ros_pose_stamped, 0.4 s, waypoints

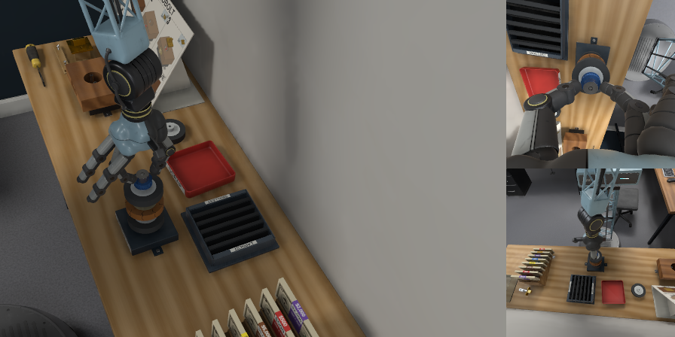R 527 -13 1021, 1 0 -100, -100 -8 -1, 33, tips 0 -29 176, 30 125 157, 0 27 178, -30 125 157. Camera 297 -812 1944, 37 57 -74, 89 -45 9
pose: {position: {x: 0.5274, y: -0.0131, z: 1.0207}, orientation: {x: -0.733, y: 0.680, z: -0.005, w: 0.003}}
gripper: {position: 0.0326}
thumb: {thumb_x: 0.0000, thumb_y: -0.0291, thumb_z: 0.1760}
index: {index_x: 0.0303, index_y: 0.1247, index_z: 0.1567}
middle: {middle_x: 0.0000, middle_y: 0.0267, middle_z: 0.1780}
ring: {ring_x: -0.0303, ring_y: 0.1247, ring_z: 0.1567}

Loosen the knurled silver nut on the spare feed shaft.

pose: {position: {x: 0.5271, y: -0.0128, z: 1.0209}, orientation: {x: -0.733, y: 0.680, z: -0.005, w: 0.003}}
gripper: {position: 0.0079}
thumb: {thumb_x: 0.0000, thumb_y: -0.0198, thumb_z: 0.1750}
index: {index_x: 0.0303, index_y: 0.1248, index_z: 0.1566}
middle: {middle_x: 0.0000, middle_y: 0.0159, middle_z: 0.1766}
ring: {ring_x: -0.0303, ring_y: 0.1248, ring_z: 0.1566}
